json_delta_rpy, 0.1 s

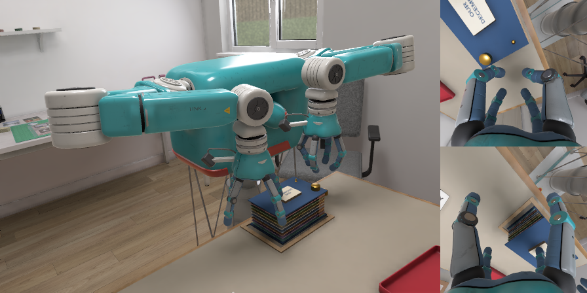R 347 -262 951, 0 1 -100, -1 100 1, 126, tips 0 -73 123, 72 0 123, 0 73 123, -72 0 123. L 350 -50 976, 1 0 -100, -97 -26 -1, 42, tips 0 28 123, 28 0 123, 0 -27 123, -27 0 123. Base. Camera 780 -653 1308, -76 55 -36, 61 79 -8

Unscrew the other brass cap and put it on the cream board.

{"right": {"grip": 0.93}, "left": {"position": {"x": 2.8, "y": -6.1, "z": 0.1}, "rotation": {"roll": 0.1, "pitch": 0.0, "yaw": -10.5}}}
